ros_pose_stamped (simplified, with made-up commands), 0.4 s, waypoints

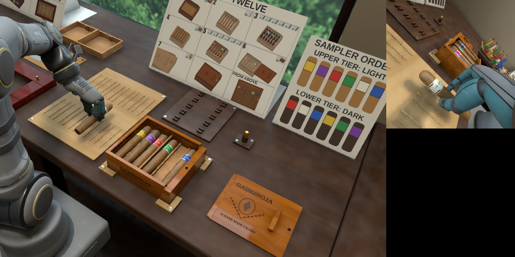R 339 82 50, 1 -1 -100, -1 -100 1, 7, tips 13 25 104, 13 54 105, 6 37 56. Base. Camera -89 -425 656, 63 33 -71, 53 -85 8
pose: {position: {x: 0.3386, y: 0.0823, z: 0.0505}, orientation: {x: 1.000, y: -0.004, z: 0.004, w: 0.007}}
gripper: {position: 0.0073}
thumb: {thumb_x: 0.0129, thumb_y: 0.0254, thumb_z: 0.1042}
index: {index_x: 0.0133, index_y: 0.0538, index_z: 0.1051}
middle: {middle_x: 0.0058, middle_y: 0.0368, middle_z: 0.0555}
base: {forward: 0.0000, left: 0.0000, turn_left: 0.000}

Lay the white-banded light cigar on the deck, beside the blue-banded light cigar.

pose: {position: {x: 0.3372, y: -0.0316, z: 0.0831}, orientation: {x: 1.000, y: -0.005, z: 0.002, w: 0.005}}
gripper: {position: 0.0000}
thumb: {thumb_x: 0.0136, thumb_y: 0.0352, thumb_z: 0.1016}
index: {index_x: 0.0145, index_y: 0.0449, index_z: 0.1026}
middle: {middle_x: 0.0058, middle_y: 0.0373, middle_z: 0.0535}
